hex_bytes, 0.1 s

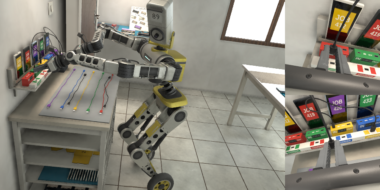R -401 524 1454, -91 42 -1, -1 0 100, 11. L -494 545 1251, -91 42 0, 0 0 100, 15. Base. Camera 792, 6 45 89, 99 -13 0

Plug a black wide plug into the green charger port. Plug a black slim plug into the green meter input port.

800800800800800800FFF79783583A800800800FF8800800800
